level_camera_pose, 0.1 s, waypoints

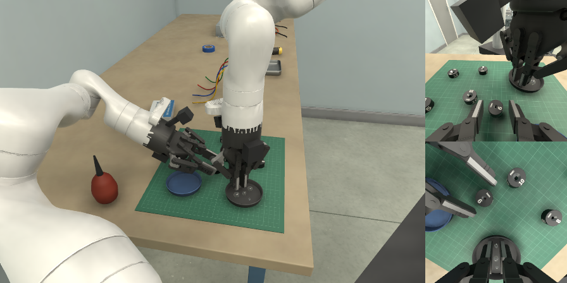R 48 422 465, 0 100 0, 90 0 44, 11. L -20 427 529, 86 50 -14, -16 0 -99, 40. Camera 1307, -1 57 82, 100 2 0
R512605366500600500590500544011 L495607382586550486484500401040

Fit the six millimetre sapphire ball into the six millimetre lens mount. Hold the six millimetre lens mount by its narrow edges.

R512606366500600500590500544011
